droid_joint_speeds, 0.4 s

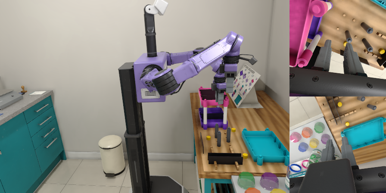R joints 124 73 80 106 -20 -140 -80, 440 -360 1217, 0 0 -100, 19 98 0, 18. L joints 96 6 85 87 -51 -104 -53, 444 -75 1047, 0 1 -100, 24 -97 -1, 28. Torso joints 836. Base. Camera 232 -1342 1550, -17 93 -33, 98 15 -9

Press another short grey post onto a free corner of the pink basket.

[0.01, -0.01, 0.00, -0.01, 0.01, -0.01, 0.01, 0.81, -0.29, -0.32, -0.18, -0.29, -0.35, 0.28, -0.06, 0.71, -0.002, 0.000, 0.000, 0.000]
